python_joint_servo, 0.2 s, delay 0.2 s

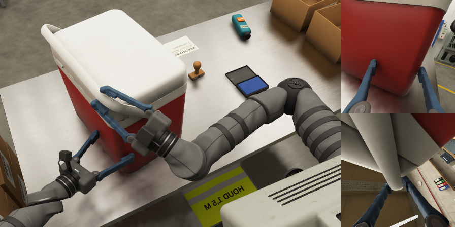R joints 85 12 -94 120 -5 -85 -104, 504 187 1253, 72 59 36, -22 69 -69, 24. L joints 76 73 -104 113 27 21 -146, 545 188 993, 55 -82 -17, -83 -55 0, 124. Camera -25 222 1822, 59 -22 -78, -35 -94 0
right.servo_j([1.478, 0.203, -1.645, 2.099, -0.090, -1.487, -1.811])
right.gripper.move(0.024)
left.servo_j([1.322, 1.269, -1.813, 1.975, 0.465, 0.360, -2.556])
left.gripper.move(0.124)

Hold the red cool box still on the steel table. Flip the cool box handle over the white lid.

right.servo_j([1.278, 0.277, -1.424, 2.148, -0.217, -1.563, -1.490])
right.gripper.move(0.022)
left.servo_j([1.333, 1.258, -1.823, 1.968, 0.456, 0.359, -2.541])
